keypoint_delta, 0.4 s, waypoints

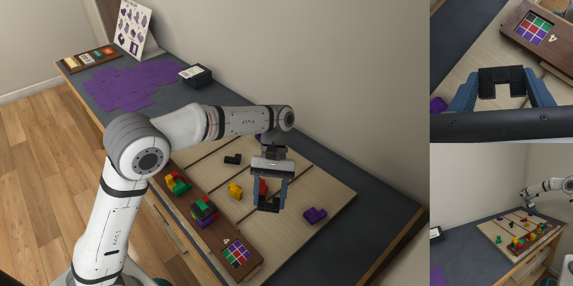R 105 607 404, -13 78 -61, -98 0 20, 56. Camera 725, -4 69 73, 100 6 0

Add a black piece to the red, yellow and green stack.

R407475492544540619571539536
